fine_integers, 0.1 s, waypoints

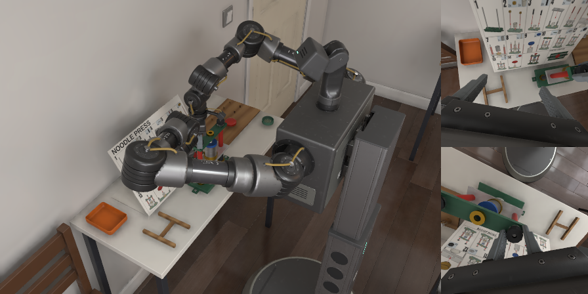R 489 52 232, 0 0 -100, -60 80 0, 34. L 485 234 252, 45 -19 -87, -38 -92 0, 110. Base. Camera -260 1092 1322, 40 -64 -66, -85 -53 -1
48855,5187,23199,9971,-29791,8,3352,48528,23354,25220,28908,-5780,7480,10961,0,0,0

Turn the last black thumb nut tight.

48914,5173,23197,18245,-25569,-2,4151,48570,23334,25225,28945,-5772,7418,10961,4,0,9
